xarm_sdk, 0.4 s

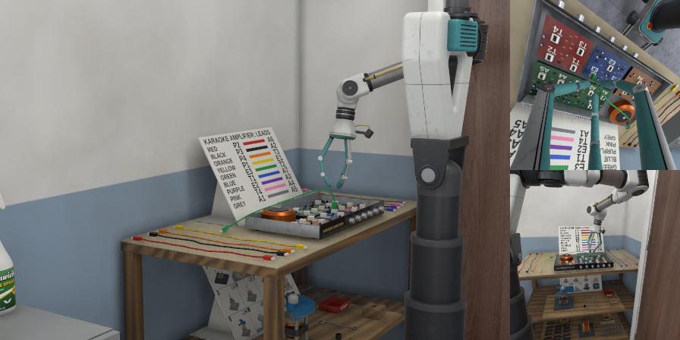R 485 -416 955, 3 21 -98, 2 98 21, 23, tips 0 -17 200, 16 9 200, -16 9 199. Base. Camera -606 1649 1345, 55 -82 -15, -83 -56 0
arm.set_servo_cartesian([485.5, -415.9, 955.3, 168.1, 1.5, 178.6])
arm.set_gripper_position(112)
arm.move_thumb(0.0, -17.4, 199.7)
arm.move_index(15.6, 9.0, 199.5)
arm.move_middle(-15.9, 9.1, 199.0)
base.move(0.0, 0.0, 0.0)

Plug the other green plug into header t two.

arm.set_servo_cartesian([487.0, -411.8, 977.3, 168.3, 1.0, 177.1])
arm.set_gripper_position(111)
arm.move_thumb(0.0, -17.3, 199.8)
arm.move_index(15.7, 8.2, 199.3)
arm.move_middle(-16.3, 9.3, 199.0)
